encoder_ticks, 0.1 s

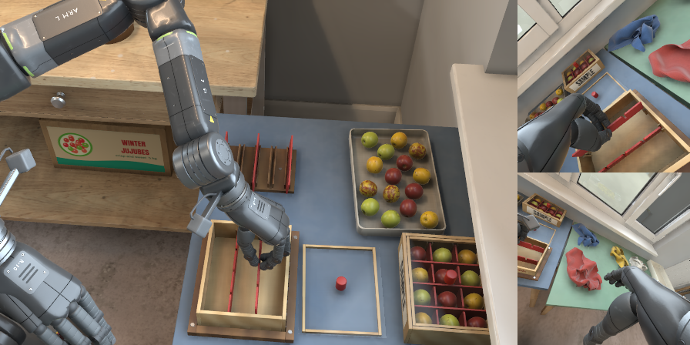R joints 126 32 -82 123 -97 100 -87, 429 -76 267, 0 0 -100, 100 -9 0, 96, tips 15 -12 123, 21 106 124, 4 106 125, -13 107 122, -28 104 102. L joints -55 136 54 106 68 -55 83, 572 217 72, -6 -7 -100, -98 -19 7, 0, tips 16 -40 124, 21 -55 123, 4 -53 122, -10 -40 66, -21 -39 60. Torso joints 166. Camera 801 -382 1034, -24 61 -76, 93 36 0
3485,2416,1120,3443,943,3188,1060,96,15,-12,123,21,106,124,4,106,125,-13,107,122,-28,104,102,1424,3593,2657,3251,2816,1422,2990,0,16,-40,124,21,-55,123,4,-53,122,-10,-40,66,-21,-39,60,166

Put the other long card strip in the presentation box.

3485,2416,1120,3443,943,3188,1060,96,15,-12,123,21,106,124,4,106,125,-13,107,122,-28,104,102,1409,3584,2653,3254,2794,1444,3006,0,16,-44,123,21,-52,122,4,-51,121,-10,-41,66,-21,-40,60,166
